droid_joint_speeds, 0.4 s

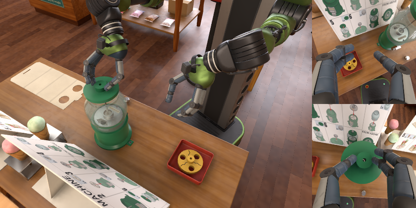R joints -11 17 86 39 -81 57, 672 -31 1058, 64 15 -75, 45 -87 21, 35, tips 0 -25 145, 12 31 147, -12 24 150. L joints 8 -4 108 50 -85 61, 556 177 1043, 61 -12 -79, -19 -98 0, 44, tips 0 31 145, 12 -30 147, -12 -30 147. Torso joints 806. Base. Camera 873 438 1502, -45 -49 -75, -74 67 0

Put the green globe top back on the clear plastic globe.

[0.00, -0.01, -0.11, 0.01, 0.10, -0.08, 0.84, 0.000, 0.000, 0.000, 0.000, 0.000, 0.000, 0.000, 0.000, 0.000, 0.00, 0.00, 0.00, 0.00, 0.00, 0.00, 0.65, 0.000, 0.000, 0.000, 0.000, 0.000, 0.000, 0.000, 0.000, 0.000, 0.000, 0.000, 0.000, 0.000]
